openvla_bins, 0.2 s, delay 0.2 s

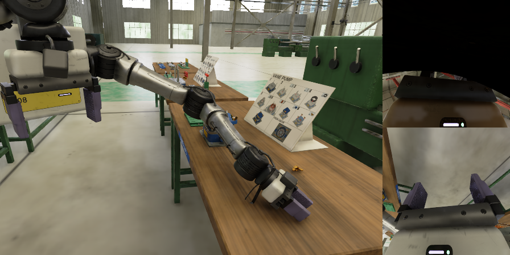R -206 -13 369, -2 93 36, -72 23 -66, 94. L 292 212 615, 72 65 -25, 53 -29 79, 39. Camera 1256, 2 -93 -36

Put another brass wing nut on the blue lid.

128 128 128 128 128 128 255 122 98 134 114 110 136 0
